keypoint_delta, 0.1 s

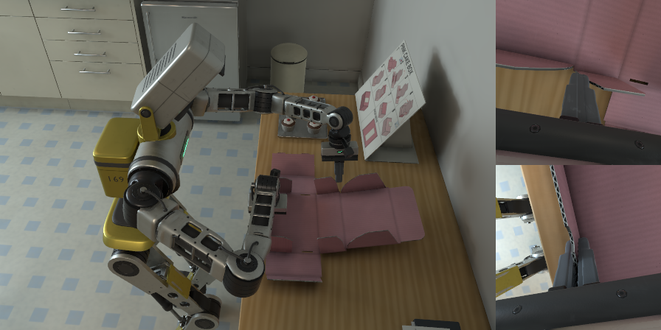R 53 1096 942, 4 95 31, 100 -1 -7, 3. L 286 1059 1073, 7 96 -26, -99 8 6, 0. Base. Camera 1140, -1 68 73, 100 1 0

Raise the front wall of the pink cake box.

R500508500503500500494500500 L473488502506499499506498498 B500500500
